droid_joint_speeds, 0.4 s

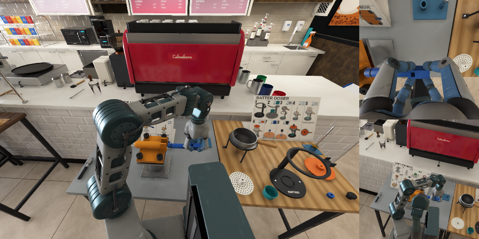R joints 65 85 14 90 0 76 86, -204 -343 202, 0 0 -100, -55 84 0, 32, tips 0 -25 156, 26 0 156, 0 26 157, -26 0 156. Torso joints 560. Base. Head -98 39. Camera -72 78 723, -10 -77 -64, -99 13 0

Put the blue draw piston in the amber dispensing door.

[-0.19, 0.01, -0.10, 0.15, 0.07, -0.03, 0.09, 0.89, 0.000, 0.000, 0.000, 0.000, 0.000, 0.000, 0.000, 0.000, 0.000, 0.000, 0.000, 0.000, 0.000, 0.000, 0.000, 0.000, 0.00, 0.00]
